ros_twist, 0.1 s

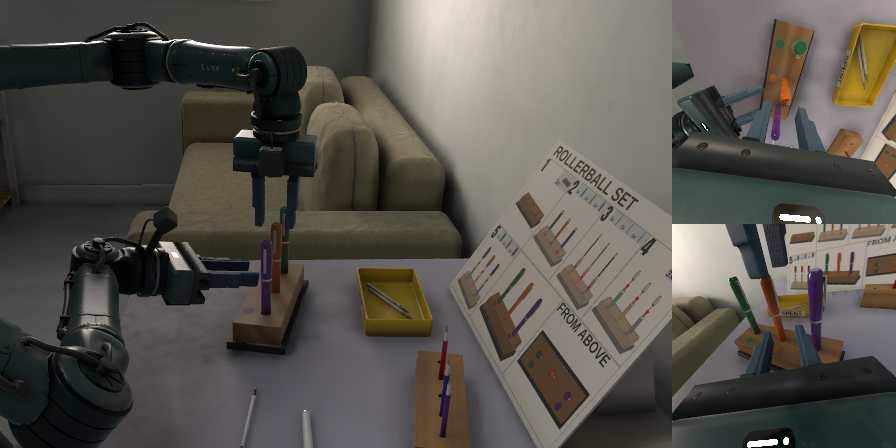R 483 86 90, 96 19 -20, 20 -98 2, 32. L 528 95 170, 0 1 -100, 94 -35 0, 34. Base. Camera 369 -802 548, 25 89 -39, 97 -25 5

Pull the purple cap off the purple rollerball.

right_twist: {linear: {x: -0.068, y: -0.149, z: -0.011}, angular: {x: 0.00, y: 0.00, z: 0.00}}
right_gripper: {position: 0.032}
left_twist: {linear: {x: -0.061, y: -0.152, z: 0.018}, angular: {x: 0.00, y: 0.00, z: 0.00}}
left_gripper: {position: 0.034}
cmd_vel: {linear: {x: 0.000, y: 0.000}, angular: {z: 0.00}}
